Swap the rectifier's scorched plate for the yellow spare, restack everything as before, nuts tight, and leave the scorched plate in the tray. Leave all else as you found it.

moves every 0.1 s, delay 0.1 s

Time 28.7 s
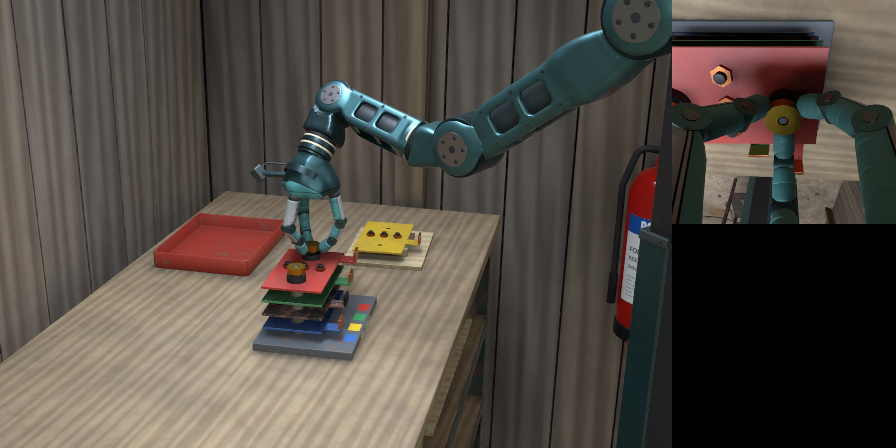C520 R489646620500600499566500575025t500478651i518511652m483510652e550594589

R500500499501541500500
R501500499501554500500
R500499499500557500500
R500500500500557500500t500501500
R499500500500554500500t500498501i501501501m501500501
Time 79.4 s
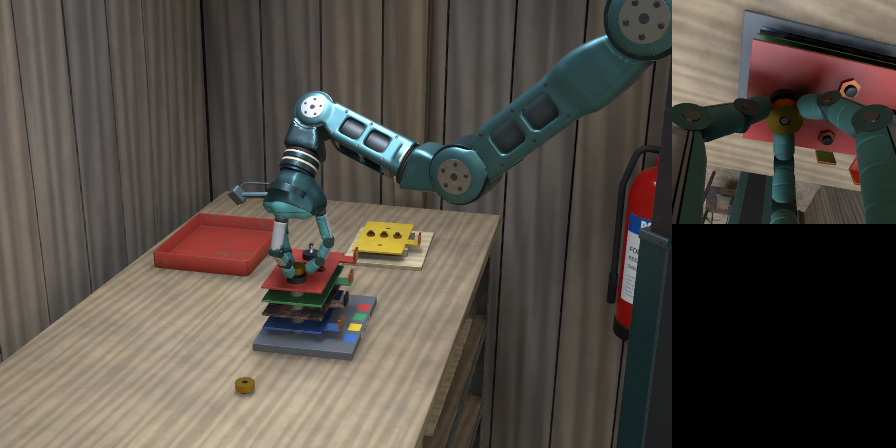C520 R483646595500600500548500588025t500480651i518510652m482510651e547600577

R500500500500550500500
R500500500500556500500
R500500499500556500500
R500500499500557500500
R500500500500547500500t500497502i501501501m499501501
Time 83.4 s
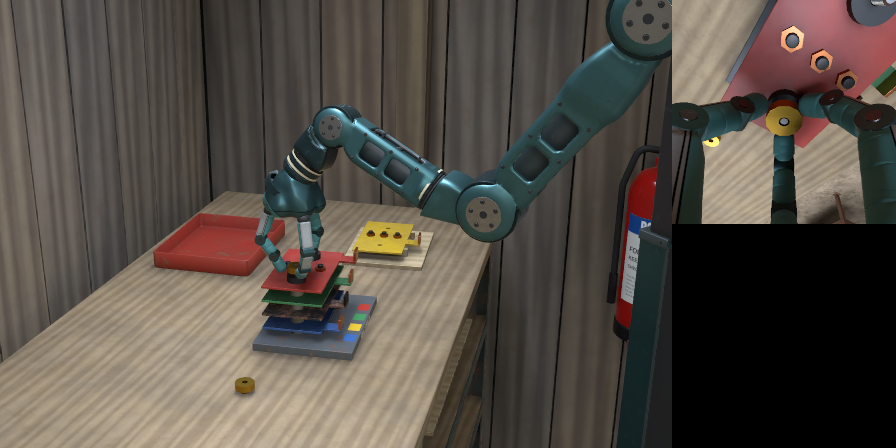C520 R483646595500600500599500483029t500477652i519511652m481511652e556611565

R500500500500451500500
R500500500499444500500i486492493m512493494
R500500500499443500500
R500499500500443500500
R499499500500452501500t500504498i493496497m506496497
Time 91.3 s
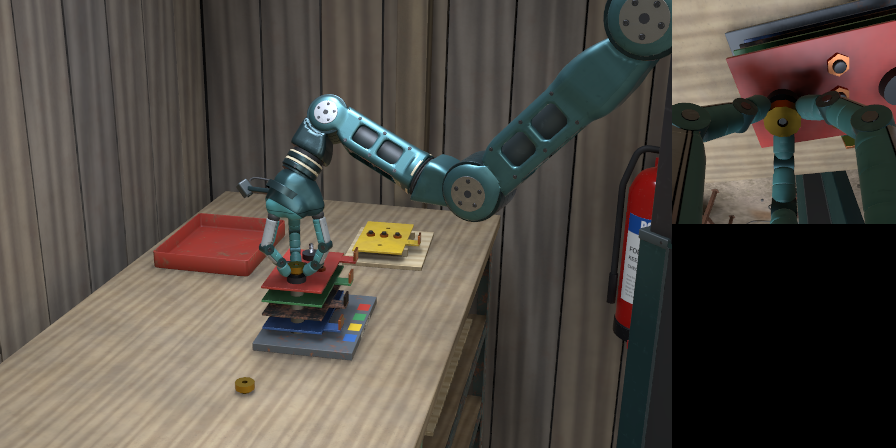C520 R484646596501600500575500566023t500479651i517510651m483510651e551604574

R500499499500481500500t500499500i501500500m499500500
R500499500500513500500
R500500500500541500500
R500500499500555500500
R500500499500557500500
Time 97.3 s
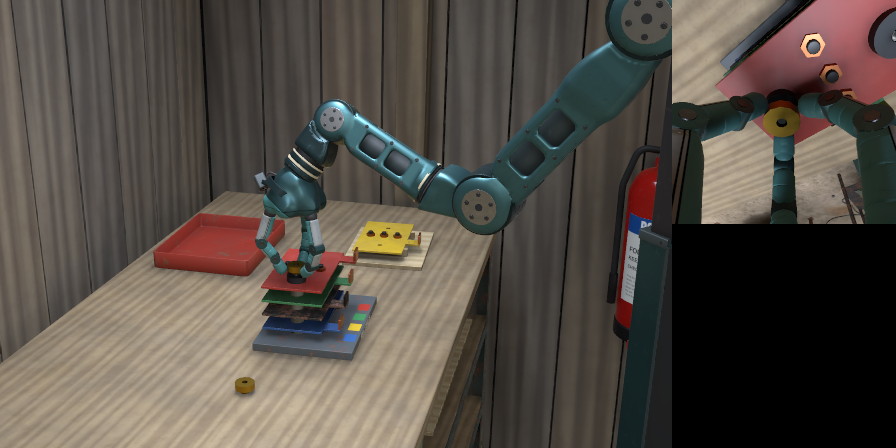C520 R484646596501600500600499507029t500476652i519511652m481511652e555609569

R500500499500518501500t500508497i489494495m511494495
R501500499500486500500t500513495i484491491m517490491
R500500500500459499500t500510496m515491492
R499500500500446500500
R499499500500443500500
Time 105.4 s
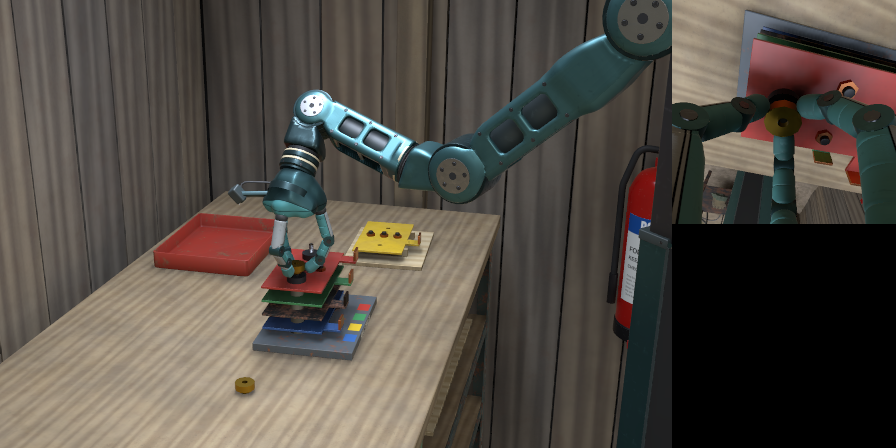C520 R483645596500600500555500583027t500478651i518510651m481511651e548601576

R500500499500556500500
R500500500500556500500
R500500500500554500500t500499501
R499500499501539501500t500503499i494496498m507496497
R499499499501519501500t500509497i488493495m513492494
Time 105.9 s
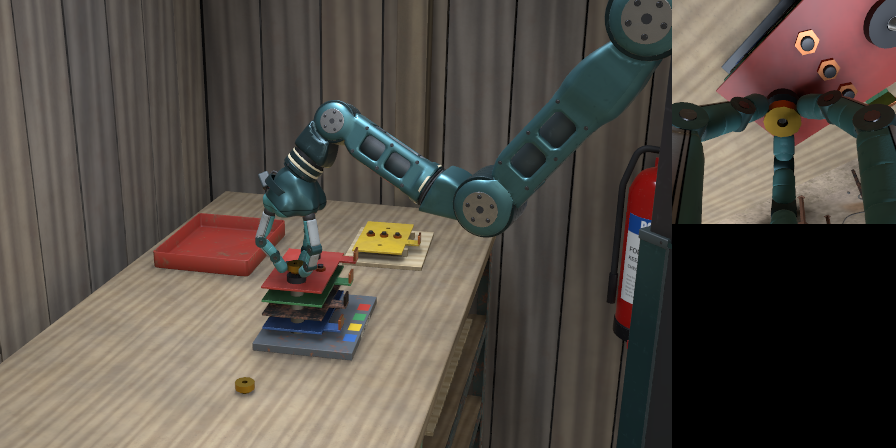C520 R484645596501600499600499499027t500477651i518510651m481511652e556610567

R500500500500487500500
R500500500500459499500i488493494
R500500501500445500500t500507497m512493494
R499500501500442500500t500508496i487492493m513493493
R499500499499442500500t500510496m512493494
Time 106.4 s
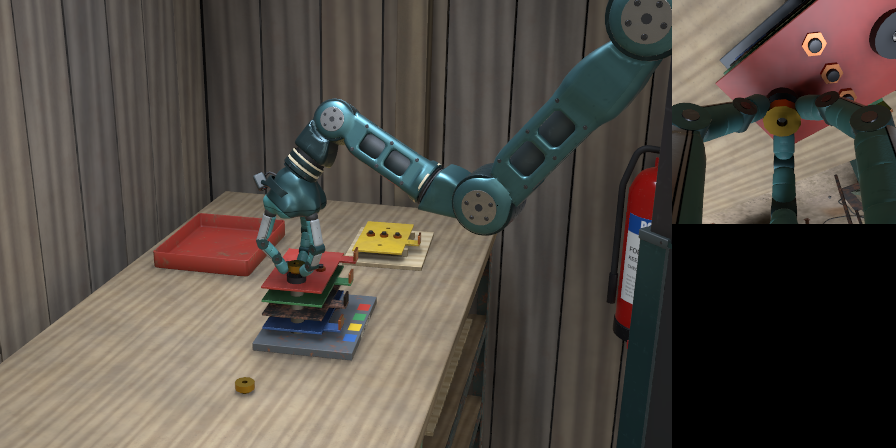C520 R484645596501600500596499529023t500478651i516509651m483510651e555608570

R500500499499445500500t500507497i491495495m510494495
R499499500499460501500t500502500i496498499m504498499
R499499499499481500500t500499500i501500500m499500500
R500500498499513499500t500499500m499501500
R501500498500540499500
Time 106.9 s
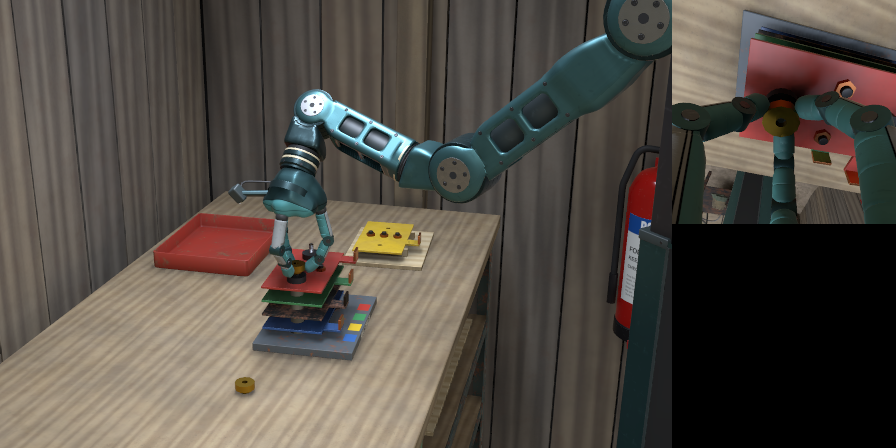C520 R483645596500600500549500587025t500477652i517510651m482510652e547599577

R501500499500554500500
R500500499500557500500
R500500499500557500500
R500500499500553500500
R500500499501538501500t500501500
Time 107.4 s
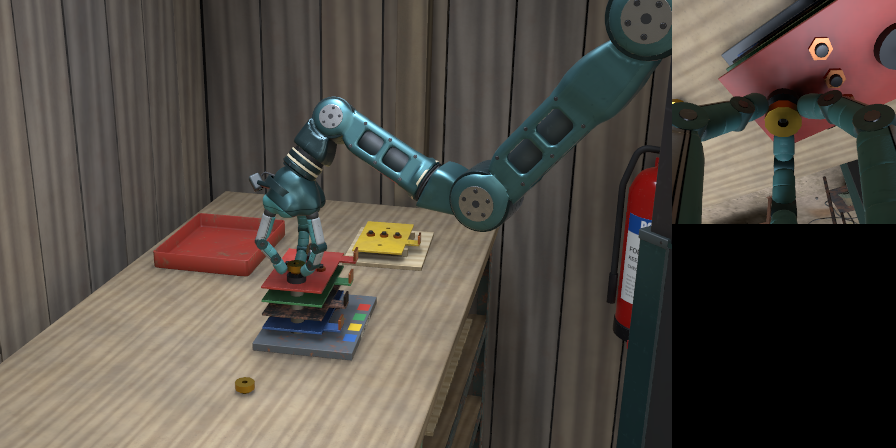C520 R484645596501600499599499517028t500477651i518511651m481511651e555609569

R499500500501522500500
R500500500500510500500
R500499500500503500500m502499499
hold
hold
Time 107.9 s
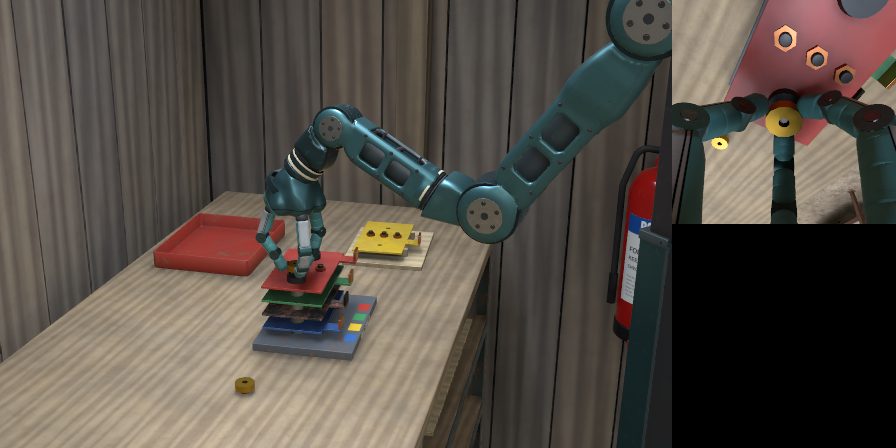C520 R483645596500600499598500478027t500477652i518510651m481511651e556611565

Rt500501501i502501501m498501501
Ri499500500m501500500
R500499500t500505498i493496497m507496497
Rt500510495i487492493m514492493
Rt500511495i486492493m514492493
hold
R501498500500497500500t500509496
R501498500500484500500
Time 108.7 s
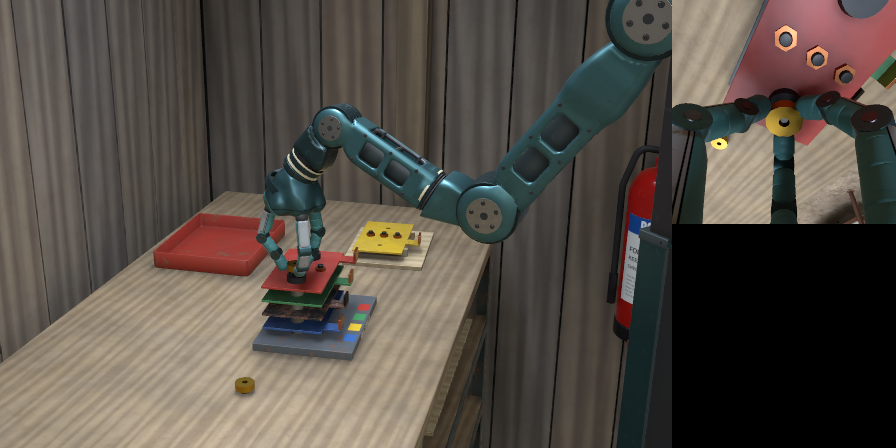C520 R483645595500600500598500478024t500480651i517510651m482510651e556611565

R500498500500469500500
R501498500500461500500
R500498501500460500500
R499499500500460500500
R498499499500462501500
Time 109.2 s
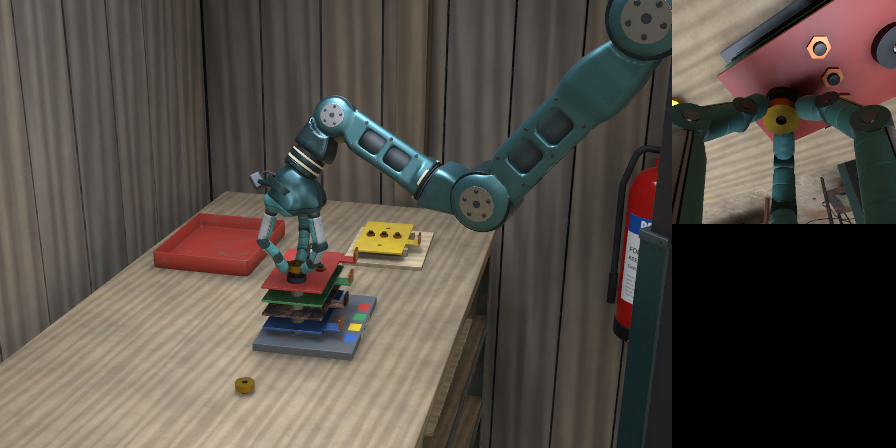C520 R484645596501600500594499535023t500478652i516509651m483510651e555608570

R500500499499472500500
R501499500499482500500
R500499501500490500500
R499499501500494500500i486491492m511493494
R499497501
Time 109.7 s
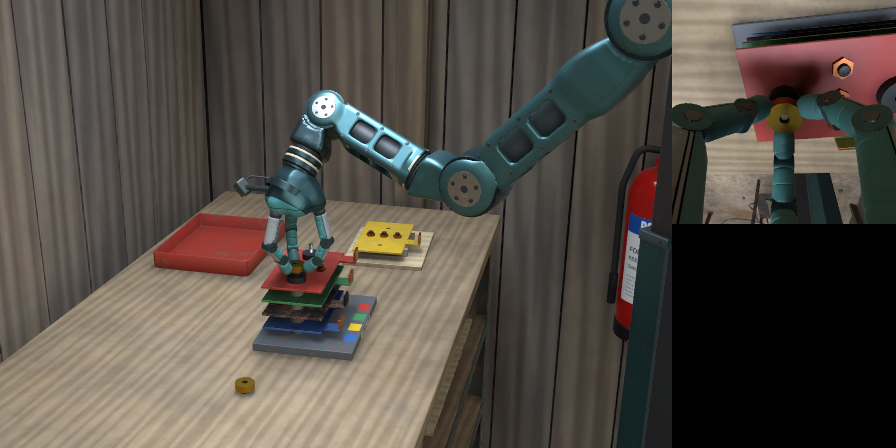C520 R484645595500600500574500567023t500480651i518510651m483510651e551604574

R499496501
R499496501
hold
hold
hold
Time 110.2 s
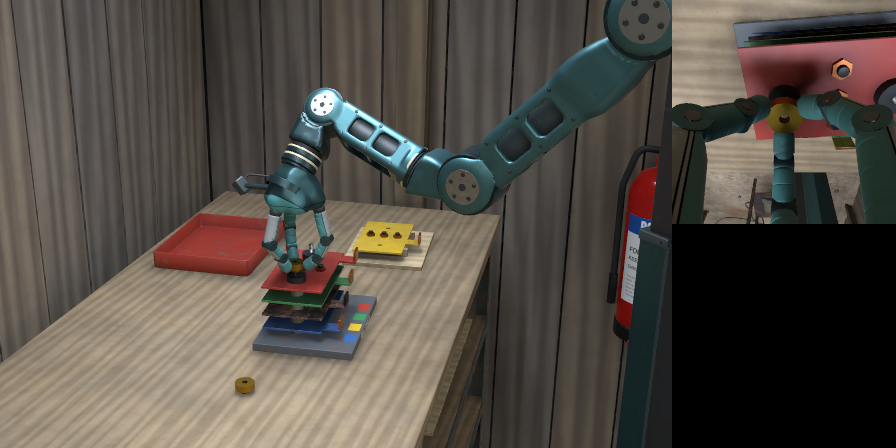C520 R483644595500600500573500569023t500480651i518510651m484510651e551603574

R500492500i486490492
R500484499i486490492
R499480495i486490492
R498482487500502500500i486490492m511494495
R496488473500504500500i486490492
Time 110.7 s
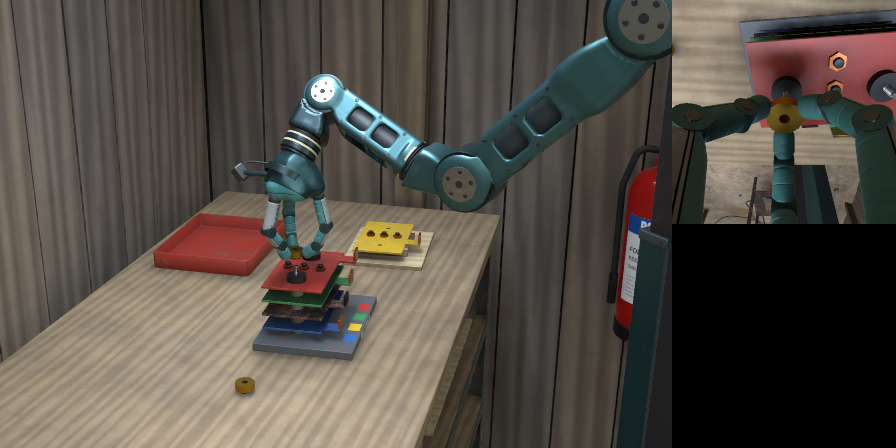C520 R483637594500600500573500568023t500480651i518510651m484509650e549602575

R495496461500505500500i486490492
R494499453500505500500i486490492
R493500449500506500500i486490492
R493500447500507500500i486490492
R493500448500507500500i486489492
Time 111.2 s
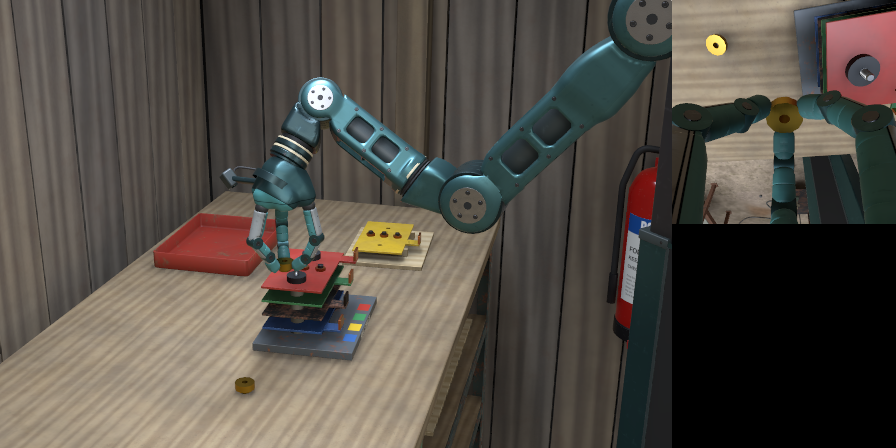C520 R480635572500600500579500561023t500480651i518510651m484509651e549606564

R493500449500506500500i486489492
R492500448499506500500i486489492
R492502448499507500500i486489492
R493505450500506500500i486489492
R494514456500505500500i486489492
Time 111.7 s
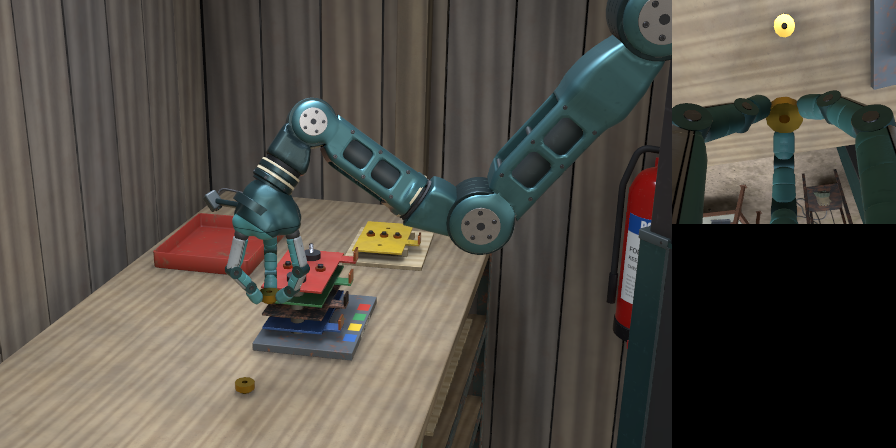C520 R476636544500600500586500551023t500480651i518510651m484509651e549609550

R495522464500504500500i486489492
R497529476500503501500i486489492
R498532485500502501500i486489491
R499535493i486489491
R500536497t501508497i486488492m511494495
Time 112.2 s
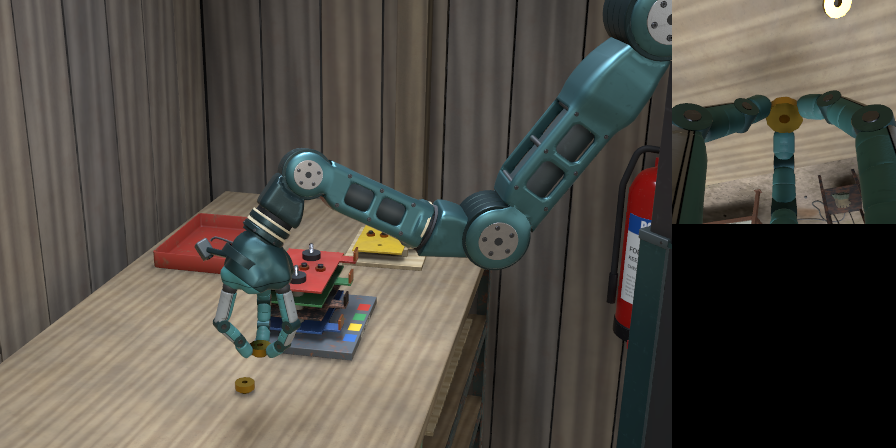C520 R474649530500600500589500546023t500480651i518510651m484509651e552611542

R500536499i486488492m511494495
R501535500i486488492m511494495
R501528500t501509496i486488491m511495494
R500520500t501509496i486488491
R500510500t501509496i486488491
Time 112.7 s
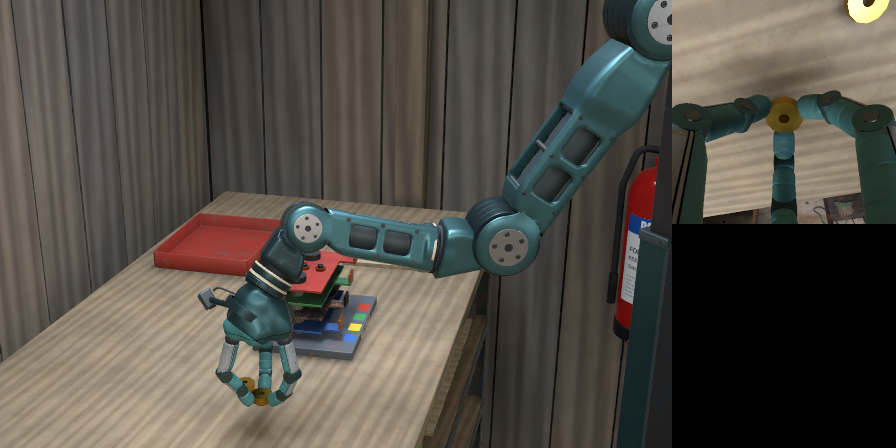C520 R474667529500600500589500546023t500479651i518510651m484509651e555613542

Rt501509496i486488491m510495495
Rt501509496i486488491m510495495
Rt501509496i486488491m510495495
R500500500500501500500t501509496i486488491m510495495
Rt501509496i486488491m510495495
R500503499t501509496i486488491m510495495
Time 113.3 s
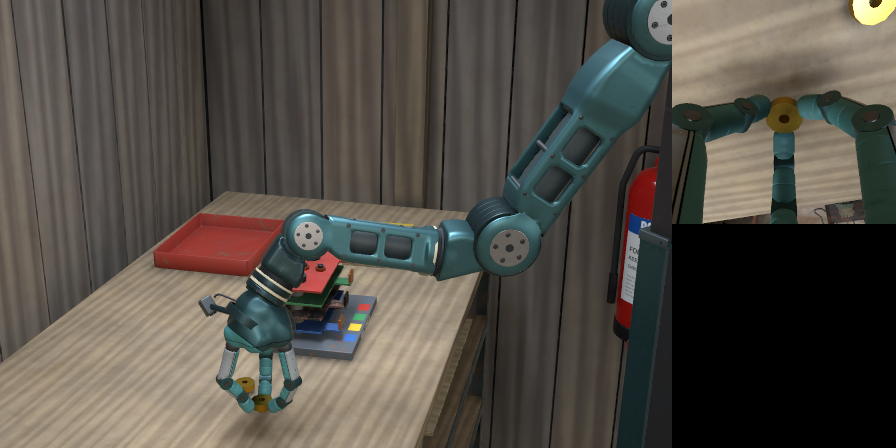C520 R474668529500600500589500545023t500479651i518510651m484509650e555613542

R500510499t501509496i486487491m510495495
R500514499t501509496i486487491
R500514500t501509496i486487491
R500510500t500504498i493493496m505497498
Rt500501500i499500500m501500500
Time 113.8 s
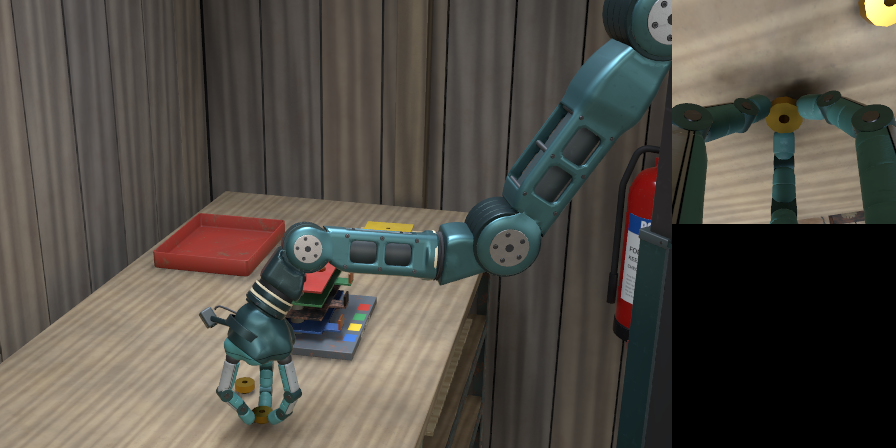C520 R474674529500600500589500545023t500479651i518510651m484509650e555613541

Rt500499500i501500500m499500500
Rt500498500i501501500m499501500
Rt500498500i501501500m498501500
Rt500497500i502501500m498501500
Rm498501500
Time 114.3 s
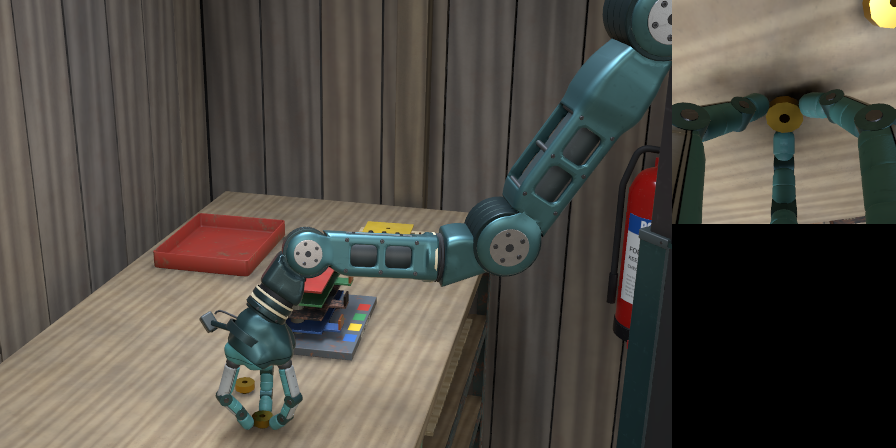C520 R474675529500600500589500545028t500477652i520511652m482510651e555613541

Rt500497500i502501500m497502500
Ri502501500m496502501
Rt500498500i502501500
Rt500498501i502501501m497502501
hold
hold
